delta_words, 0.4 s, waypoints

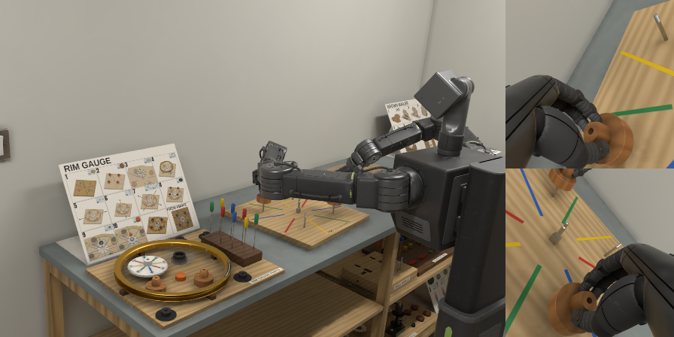R 345 689 1870, -1 100 -2, -87 0 49, 17, tips 12 25 104, 19 54 105, 4 54 105, -9 36 47, -18 35 43. L 87 689 1849, -2 100 0, 27 1 -96, 16, tips 13 -25 104, 20 -54 105, 5 -53 105, -9 -36 47, -18 -35 43. Base. Camera 787, 2 31 95, 100 -7 0

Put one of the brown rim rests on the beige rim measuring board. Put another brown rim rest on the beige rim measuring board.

R down 13 close 15t501514496i500492498m501494497r500499500l500500500 L down 13 tipright 1 close 14t502486496i499509497m500506498r501501500l501501500 B500500499
